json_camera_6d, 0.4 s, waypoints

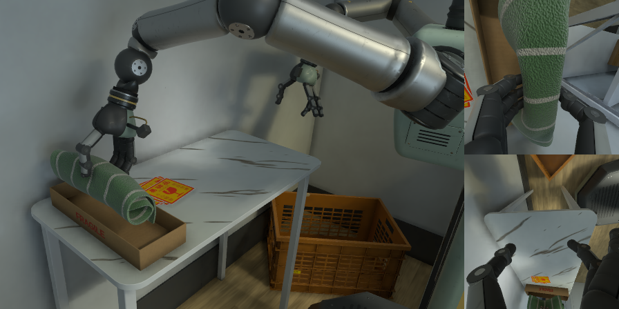R 205 -168 1271, -32 90 31, 75 44 -50, 86, tips 0 -53 145, 23 102 129, 0 51 147, -23 103 129. L -282 36 787, -33 94 7, -54 -13 -83, 44, tips 0 32 144, 23 -30 147, 0 -30 147, -23 -29 147. Base. Camera 516, 6 -91 -41
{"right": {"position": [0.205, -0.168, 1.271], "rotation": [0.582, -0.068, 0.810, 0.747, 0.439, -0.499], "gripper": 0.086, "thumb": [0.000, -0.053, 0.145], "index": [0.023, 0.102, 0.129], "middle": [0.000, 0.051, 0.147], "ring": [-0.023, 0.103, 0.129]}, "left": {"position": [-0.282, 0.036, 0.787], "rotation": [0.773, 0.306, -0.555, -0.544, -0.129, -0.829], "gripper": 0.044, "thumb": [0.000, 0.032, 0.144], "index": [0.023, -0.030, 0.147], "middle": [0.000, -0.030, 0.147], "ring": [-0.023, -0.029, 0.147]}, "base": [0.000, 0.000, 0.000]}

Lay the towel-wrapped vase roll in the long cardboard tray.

{"right": {"position": [0.204, -0.167, 1.272], "rotation": [0.581, -0.066, 0.811, 0.746, 0.440, -0.499], "gripper": 0.086, "thumb": [0.000, -0.053, 0.145], "index": [0.023, 0.102, 0.129], "middle": [0.000, 0.051, 0.147], "ring": [-0.023, 0.103, 0.129]}, "left": {"position": [-0.278, 0.076, 0.814], "rotation": [0.770, 0.305, -0.560, -0.550, -0.125, -0.825], "gripper": 0.030, "thumb": [0.000, 0.011, 0.138], "index": [0.023, -0.017, 0.144], "middle": [0.000, -0.018, 0.144], "ring": [-0.023, -0.017, 0.144]}, "base": [0.000, 0.000, 0.000]}
